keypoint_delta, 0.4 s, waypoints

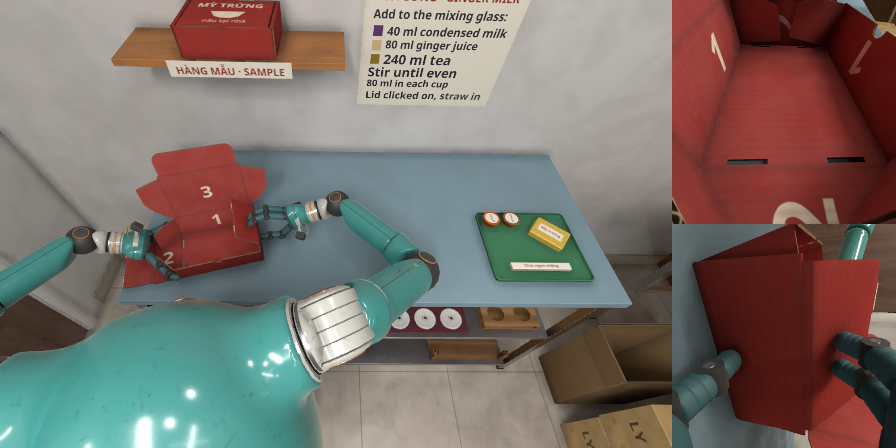R -201 772 554, -95 26 -19, -25 -97 -5, 70, tips 0 -42 146, 12 45 146, -12 45 146. L -416 808 510, 90 40 18, 20 -1 -98, 126, tips 0 99 129, 12 -86 141, -12 -83 143. Base. Camera 833, 2 80 60, 100 -2 0

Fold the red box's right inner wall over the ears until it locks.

R499499499502506502499498501t500498500i500498500m500500500 L500500500501500501500500501t500490509i500500500m500501500 B500500500
